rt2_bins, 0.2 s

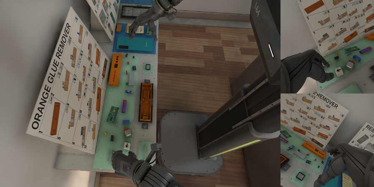R 376 -226 144, 0 21 -98, 100 0 0, 81, tips 13 -10 103, 18 89 104, 3 90 105, -11 90 102, -24 88 86. L 411 207 52, -1 -42 -91, -100 3 -1, 10, tips 12 -23 105, 13 -56 106, 6 -36 62, -9 -34 56, -18 -33 50. Base. Camera 369 298 687, 1 -45 -89, -100 -6 2

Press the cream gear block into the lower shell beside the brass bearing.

0 128 128 128 128 128 128 0 128 128 128 128 128 128 128 128 128 128 128 128 128 128 128 128 126 128 128 128 128 228 128 127 128 128 129 128 128 128 128 128 128 128 128 128 128 128 128 128
